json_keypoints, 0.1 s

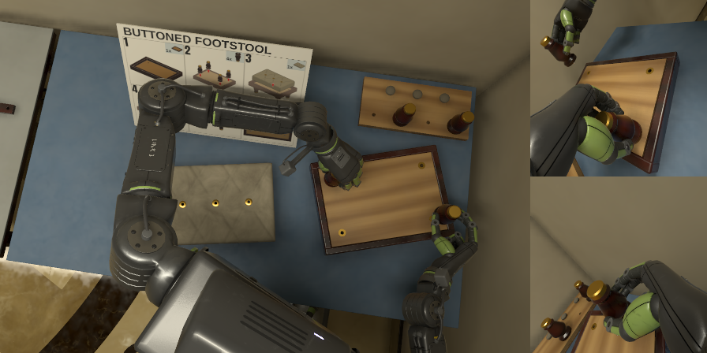R 443 -233 146, 72 58 -39, 62 -78 -1, 35, tips 15 21 124, 24 71 125, 6 71 125, -10 43 56, -22 42 51. L 396 26 83, -1 0 -100, 6 100 0, 37, tips 15 -22 124, 20 -74 126, 4 -73 125, -12 -67 122, -28 -70 109. Base. Camera 129 47 1236, 15 10 -98, 55 -83 0
{"right": {"points": [357.3, -302.3, 193.0, 426.0, -211.6, 146.0, 460.5, -254.7, 145.6], "thumb": [15.3, 20.7, 124.4], "index": [24.0, 71.0, 125.3], "middle": [5.6, 70.8, 125.1], "ring": [-10.3, 42.7, 55.8], "little": [-21.8, 42.0, 50.7]}, "left": {"points": [396.7, 25.6, 202.9, 397.9, 54.3, 83.0, 394.2, -2.5, 82.9], "thumb": [15.0, -21.7, 124.4], "index": [20.3, -73.7, 125.6], "middle": [3.7, -73.5, 125.2], "ring": [-12.2, -67.0, 121.8], "little": [-27.9, -69.6, 109.1]}, "base": [0.0, 0.0, 0.000]}

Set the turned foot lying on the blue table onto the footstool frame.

{"right": {"points": [357.4, -301.2, 193.5, 431.0, -216.6, 146.2, 456.1, -248.1, 145.9], "thumb": [18.2, 46.8, 117.3], "index": [22.1, 57.7, 122.5], "middle": [5.7, 59.9, 121.3], "ring": [-10.5, 43.0, 55.7], "little": [-21.0, 41.2, 51.3]}, "left": {"points": [397.0, 25.9, 202.3, 397.7, 47.3, 82.3, 395.1, 5.1, 82.3], "thumb": [16.5, -43.0, 119.2], "index": [19.5, -58.8, 122.6], "middle": [3.9, -64.9, 123.3], "ring": [-12.2, -66.9, 121.8], "little": [-27.8, -70.2, 109.1]}, "base": [0.0, -0.1, 0.000]}
